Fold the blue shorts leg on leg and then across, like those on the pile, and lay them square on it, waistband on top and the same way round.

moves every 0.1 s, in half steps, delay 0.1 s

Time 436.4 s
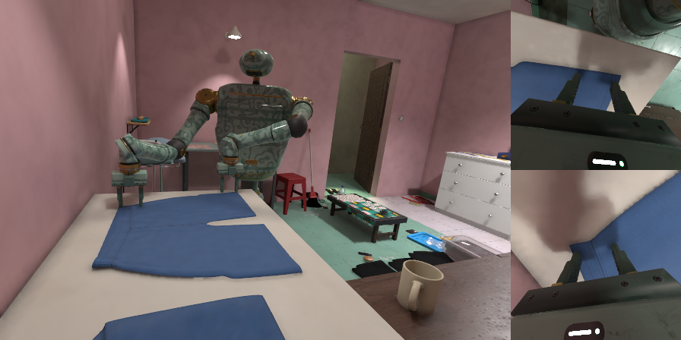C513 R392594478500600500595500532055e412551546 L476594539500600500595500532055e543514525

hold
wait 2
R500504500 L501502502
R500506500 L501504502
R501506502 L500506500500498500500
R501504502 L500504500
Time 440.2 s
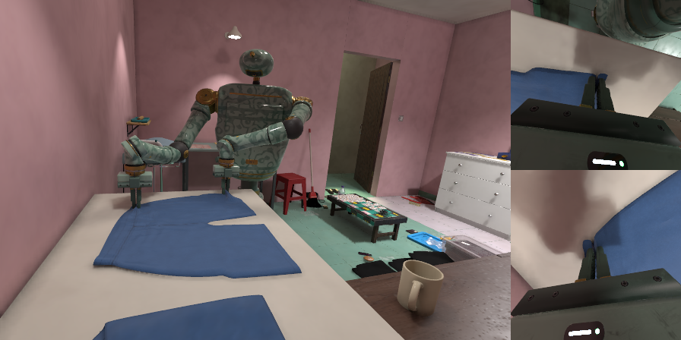C513 R396596479499600500595501532005e415554548 L472597537500600500595500533006e539517527

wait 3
L499502498
R504498502 L497490497500502503500
R506490501500500503500 L496474495499502506500
R504482499499500506500 L499462496498500507500
R503476500498500507500 L502456496496500508500
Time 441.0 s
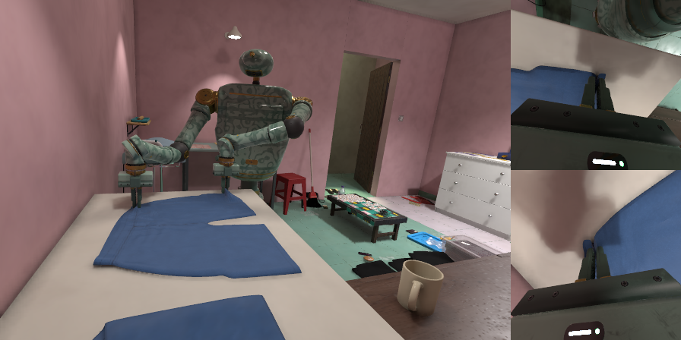C513 R396594479498600500595502532005e416554548 L471593536498600500595502532006e541514525

R500472497496500508500 L502452496496500508500
R502472496498498510500 L502450493498500510500
R504468492498500510500 L504448489498500510500
R504466492498500510500 L507446487498500510500
R502466490496500511500 L507442484496500511500
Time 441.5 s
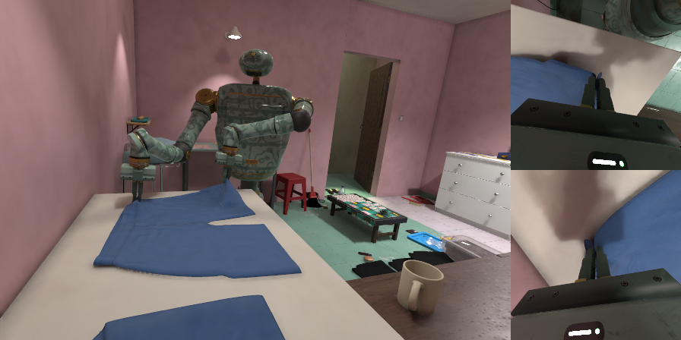C513 R397587478490599497594510532005e419554546 L472580534489599496594512532006e548506522

R503466487494500512500 L506440479496500511500
R506464485496500511500 L510440474496500511500
R506464482497500513500 L510442471496500511500
R508466481496500514500 L513444469496500511500
R506468479494500512500 L513444466496500511500
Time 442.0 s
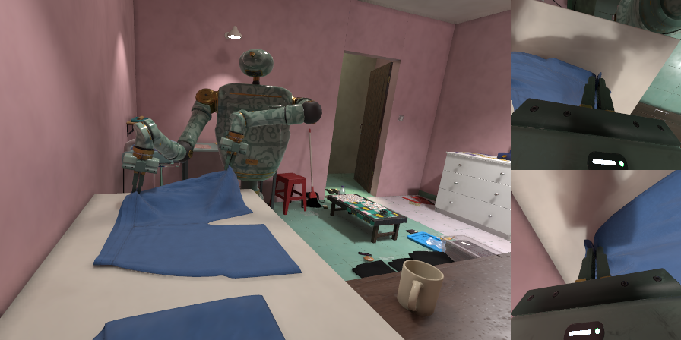C513 R398578473480598494593521531005e421551543 L474564527478597493592523531006e558498521

R507468477494500512500 L514444460496500511500
R508470475496500511500 L514446457496500511500e541492503
R510472474496498511500 L516452456496500511500e544496503
R508472475494500512500 L517456455496500511500
R508476475494500512500 L517458455496500511500
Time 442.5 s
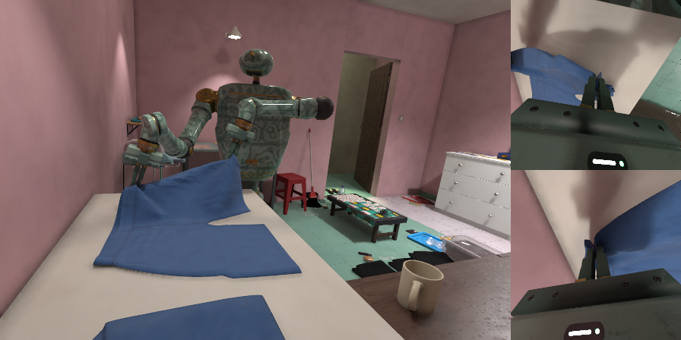C513 R400570467469595490590532531005e423547538 L478550516468594489589533530006e569494522

R508476472496500511500 L516460453496500511500
R508478472496500511500 L516466456498500510500
R510482474495500509500 L516470456496500508500
R509484477496500508500 L514472457496500508500
R508486478498500507500 L514476463496500508500
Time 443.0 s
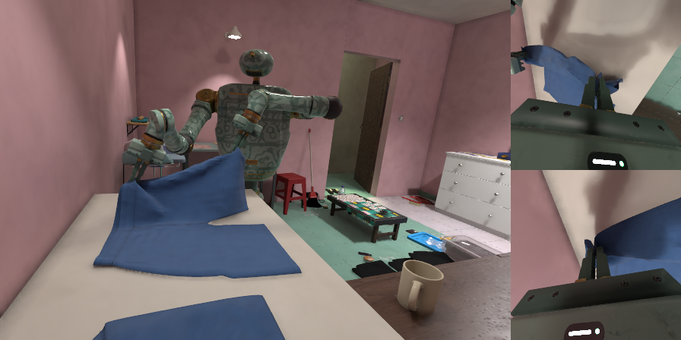C513 R403564459460591487586542529005e424542533 L482541503460591487586542529006e576494523

R506488479498500507500 L512482467498500507500
R505490483497498505500 L510486471497500505500
R504494492498498504500 L507490484
hold
hold
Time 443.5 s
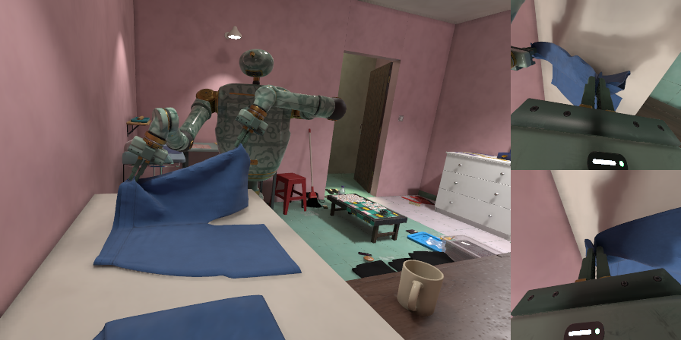C513 R404562455456589485584546529005e424539531 L485537496455588485584547528006e579495524

R498498501
hold
hold
hold
R501498502 L500498503501500502500
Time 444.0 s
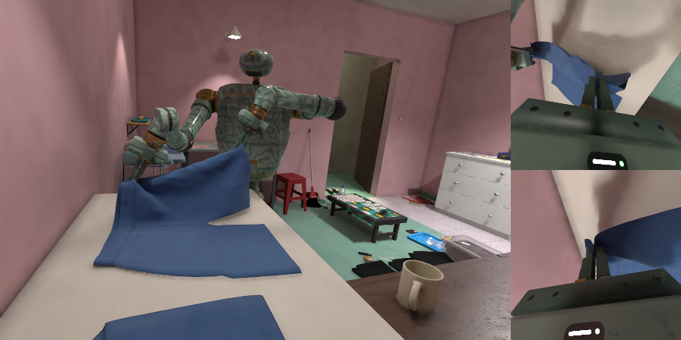C513 R404562455456589485584546529005e424539531 L485537496456588485584547528006e579495524

hold
hold
hold
hold
hold
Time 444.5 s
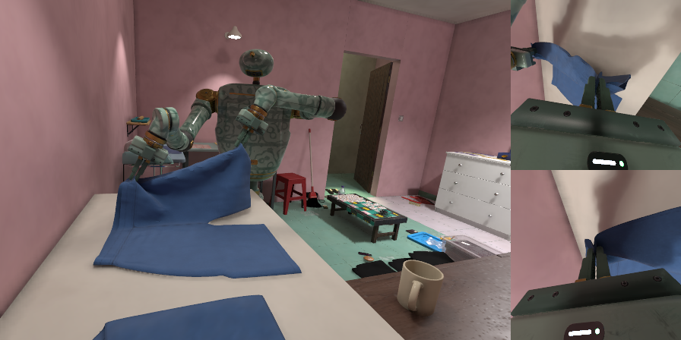C513 R404562455456589485584546529005e424539531 L485537496455588485583547528006e579495524

hold
hold
hold
hold
R500498500 L500498503500498500500 B501502498
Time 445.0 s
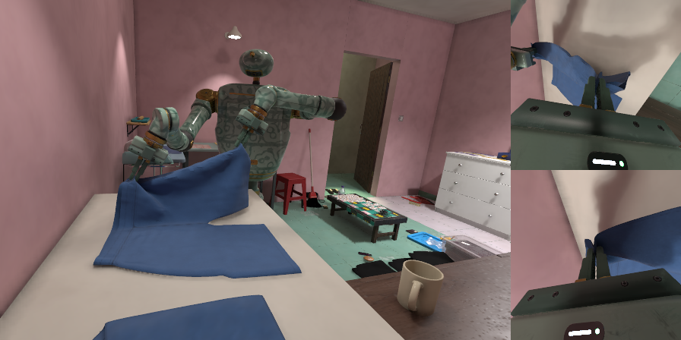C513 R404562455456589485584546529005e424539531 L485537496455588485583547528006e579495524

R500498497 B501504496
R503498495498498501500 L500498503500498500500 B502506493
R503498495498496501500 L498498504500496500500 B502508492
R501498494500496500500 L495498504 B502510490
R501498492500496500500 L495500504500496500500 B503511489
